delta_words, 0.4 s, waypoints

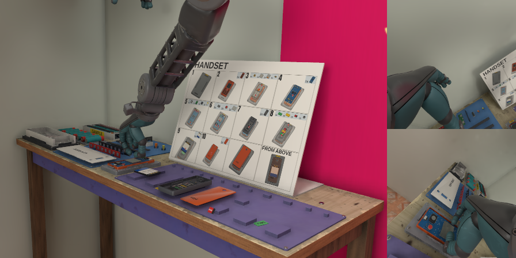R -157 272 1046, 6 99 8, -65 -2 76, 9, tips 17 29 107, 18 63 108, 7 43 74, -10 41 66. L -177 -149 1178, 0 100 0, -72 0 -69, 96, tips 15 12 123, 21 -106 124, 4 -106 125, -13 -107 122. Base. Camera 296, 0 18 98, 100 -2 0

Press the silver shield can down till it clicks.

R down 12 near 1 tipnear 4 tipleft 4 close 1t500502499i500500500m500501499r500500500 L right 0 B500500500
